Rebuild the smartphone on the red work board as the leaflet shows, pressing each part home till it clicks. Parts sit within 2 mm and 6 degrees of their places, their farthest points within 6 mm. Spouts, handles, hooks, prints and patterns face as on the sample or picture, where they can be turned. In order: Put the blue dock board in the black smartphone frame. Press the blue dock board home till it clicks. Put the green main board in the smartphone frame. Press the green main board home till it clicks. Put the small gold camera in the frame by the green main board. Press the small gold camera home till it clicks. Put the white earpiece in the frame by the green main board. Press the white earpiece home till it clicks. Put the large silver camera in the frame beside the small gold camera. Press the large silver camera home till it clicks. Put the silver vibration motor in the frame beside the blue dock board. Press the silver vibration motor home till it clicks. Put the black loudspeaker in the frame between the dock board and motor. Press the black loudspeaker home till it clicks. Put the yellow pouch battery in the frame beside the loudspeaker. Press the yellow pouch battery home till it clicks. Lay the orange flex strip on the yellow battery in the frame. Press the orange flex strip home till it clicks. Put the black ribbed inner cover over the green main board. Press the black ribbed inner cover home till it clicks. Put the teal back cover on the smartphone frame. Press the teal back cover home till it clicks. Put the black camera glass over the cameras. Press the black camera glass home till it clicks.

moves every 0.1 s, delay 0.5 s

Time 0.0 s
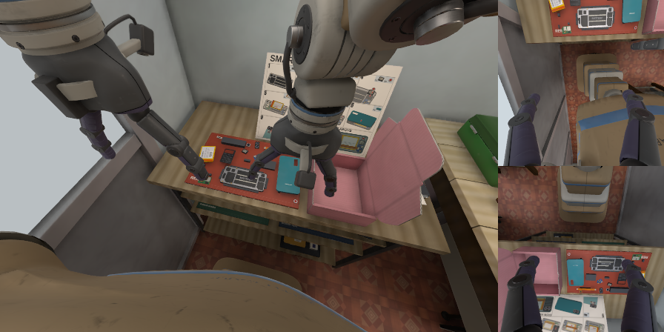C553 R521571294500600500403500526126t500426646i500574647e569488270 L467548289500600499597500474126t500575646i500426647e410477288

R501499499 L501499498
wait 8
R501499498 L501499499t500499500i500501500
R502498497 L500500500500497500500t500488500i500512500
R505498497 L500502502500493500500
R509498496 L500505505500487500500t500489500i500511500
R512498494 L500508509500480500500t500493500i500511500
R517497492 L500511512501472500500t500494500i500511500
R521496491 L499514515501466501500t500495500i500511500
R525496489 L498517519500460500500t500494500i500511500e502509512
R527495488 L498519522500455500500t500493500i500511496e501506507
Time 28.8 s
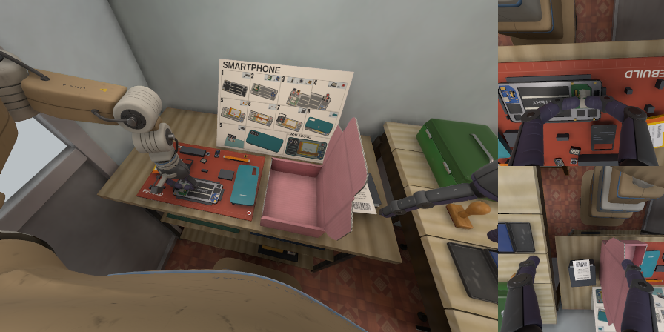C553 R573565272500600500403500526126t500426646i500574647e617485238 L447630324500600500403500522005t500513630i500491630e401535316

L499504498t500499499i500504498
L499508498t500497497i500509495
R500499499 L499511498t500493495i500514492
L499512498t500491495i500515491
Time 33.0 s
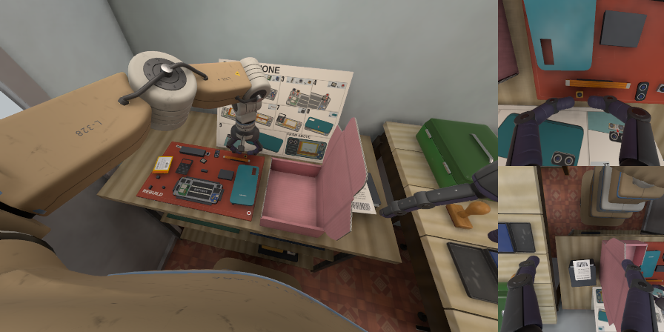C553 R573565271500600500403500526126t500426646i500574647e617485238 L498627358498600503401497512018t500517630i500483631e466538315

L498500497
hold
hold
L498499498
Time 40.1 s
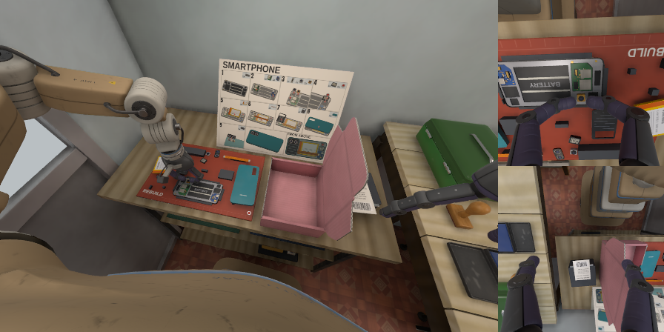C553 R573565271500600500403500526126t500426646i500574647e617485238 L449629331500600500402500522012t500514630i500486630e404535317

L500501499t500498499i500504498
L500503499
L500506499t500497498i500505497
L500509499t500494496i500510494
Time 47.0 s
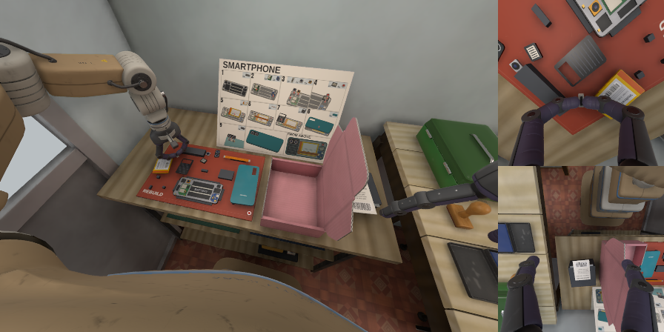C553 R573564271500600500403500526126t500426646i500574647e617485237 L436626353500600501418500442003t500510630i500491630e403533317

L503499484499513500500
hold
hold
hold
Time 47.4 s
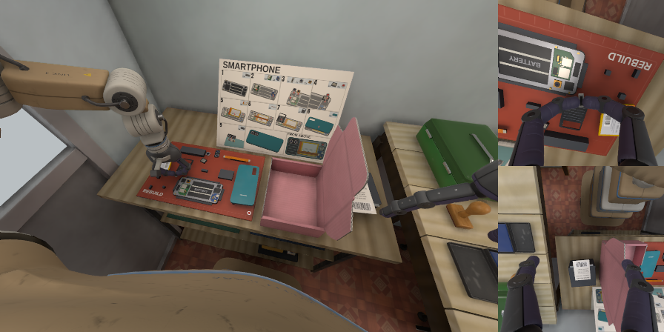C553 R573565272500600500403500526126t500426646i500574647e617485238 L440626332500600501400500500003t500510630i500491631e397532313

hold
hold
L501499500
hold
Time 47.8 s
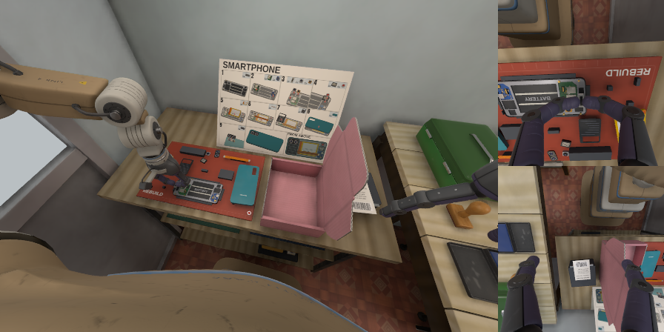C553 R573565272500600500403500526126t500426646i500574647e617485238 L442626325500600501403500523003t500510630i500491631e396532313

hold
hold
L500504499
L500509499500501500500
L500509499
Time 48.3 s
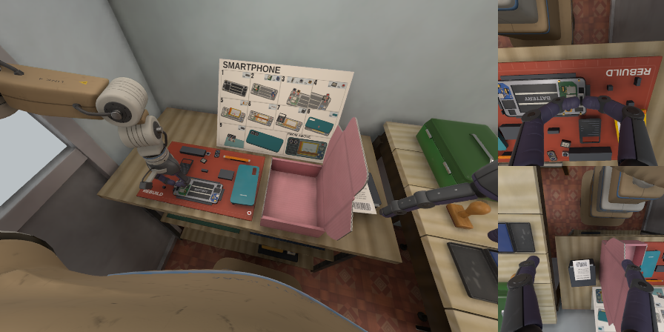C553 R573565272500600500403500526126t500426646i500574647e617485238 L442626325500600500403500523003t500510630i500491631e396532313

L500507499
hold
L500500499
hold
hold
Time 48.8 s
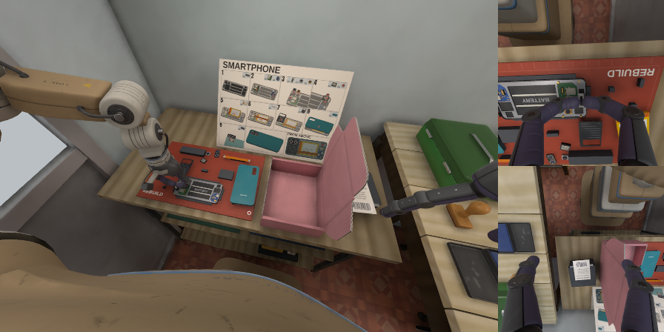C553 R573565272500600500403500526126t500426646i500574647e617485238 L442628325500600500403500523003t500510630i500491631e397533313

Lt500497499i500504498
Lt500500499i500501500
Lt500502500i500498500
Lt500505500i500495500
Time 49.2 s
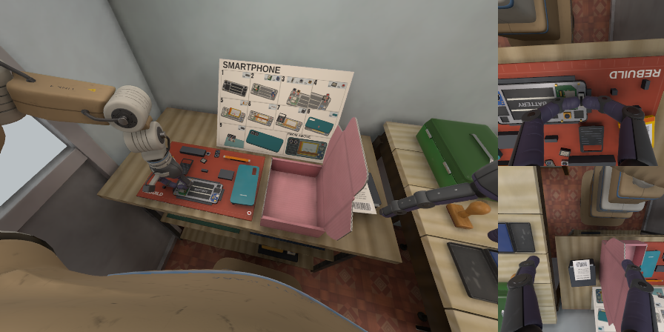C553 R573565272500600500403500526126t500426646i500574647e617485238 L442630325500600500403500523003t500510630i500491630e397535313

hold
hold
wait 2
L500498499t500501501
L500496499
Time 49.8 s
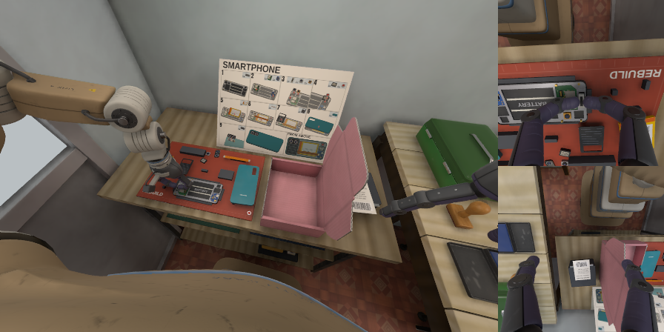C553 R573565272500600500403500526126t500426646i500574647e617485238 L442631325500600500403500523006t500512629i500490630e397535313

L500495499
hold
L500498499t500499500
hold
hold
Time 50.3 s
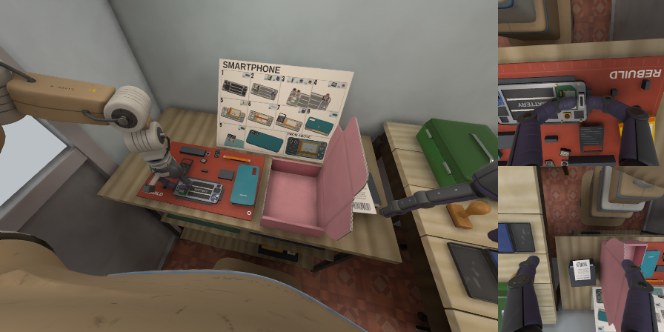C553 R573565272500600500403500526126t500426646i500574647e617485238 L442630325500600500403500523012t500515630i500486630e397535313

L500500500
L501501501
L501502501
hold
L500500499
Lt500501500
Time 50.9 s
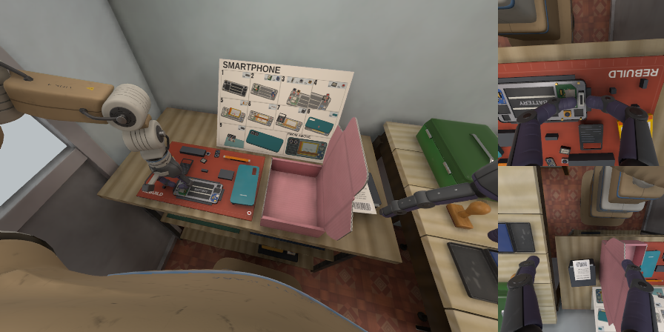C553 R573565272500600500403500526126t500426646i500574647e617485238 L442630325500600500403500523012t500515630i500486630e397534313

hold
Lt500501501
Lt500496501i500505500
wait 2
Lt500497500i500505500
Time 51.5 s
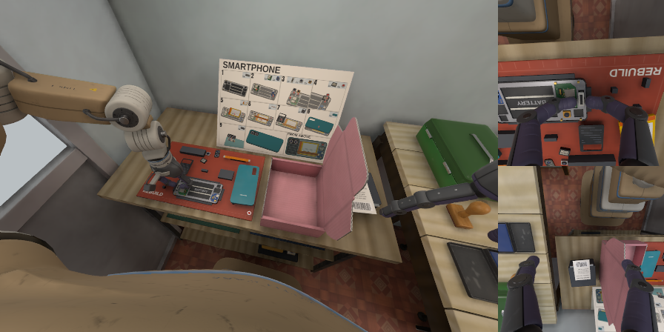C553 R573565272500600500403500526126t500426646i500574647e617485238 L442631326500600500403500523012t500514629i500486630e397535314

Lt500502500i500501500
Lt500500499i500503498
Lt500498498i500504497
L500499498
L500498497t500497499i500504498
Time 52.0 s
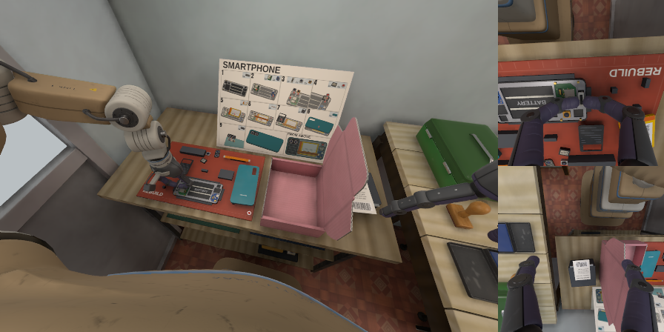C553 R573565272500600500403500526126t500426646i500574647e617485238 L442631326500600500403500523004t500511630i500491630e397535314

hold
L499499498i500505498
Lt500496498i500506497
hold
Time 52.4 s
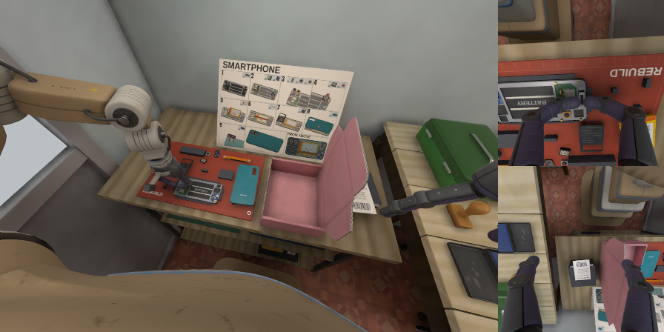C553 R573565272500600500403500526126t500426646i500574647e617485238 L442631326500600500403500523003t500511629i500492630e397535314

Lt500495498i500508496
hold
Lt500496498i500506497
Lt500499499i500502499
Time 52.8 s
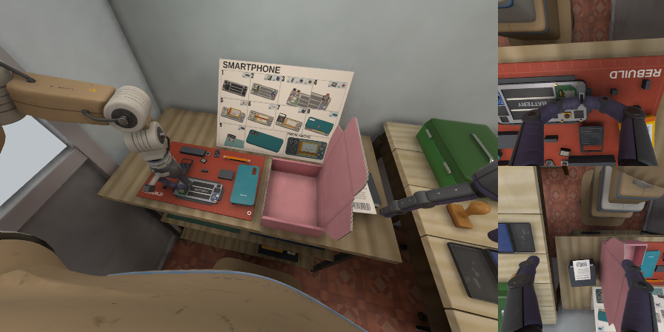C553 R573565272500600500403500526126t500426646i500574647e617485238 L442631325500600500403500523003t500511629i500492630e397535313

Lt500501500i500499500
Lt500504500i500497500
Lt500504500i500496500
hold
Lt500502500
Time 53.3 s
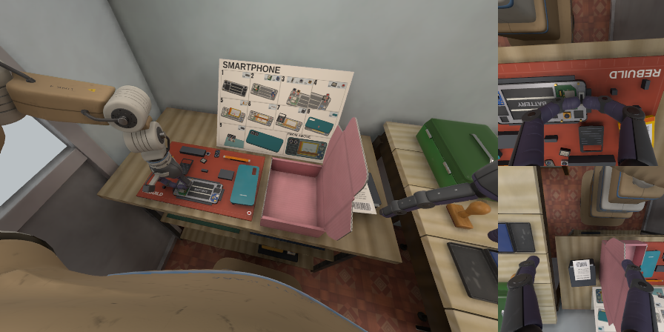C553 R573565271500600500403500526126t500426646i500574647e617485238 L442630325500600500403500523003t500510630i500491630e397535313

Lt500502500
Lt500501500
L500497499t500499500e503495502
L500495499i500499500e503494502
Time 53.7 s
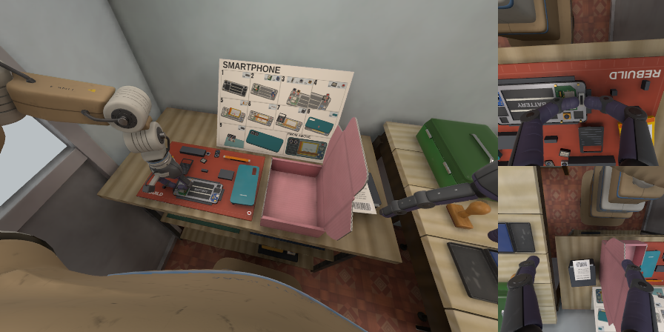C553 R573565272500600500403500526126t500426646i500574647e617485238 L442631325500600500403500523007t500513629i500489630e397535313

L501495499i500498500e502496501
L500497499500499500500e502500502
Lt500501501e501501501
hold
Lt500495501i500505501
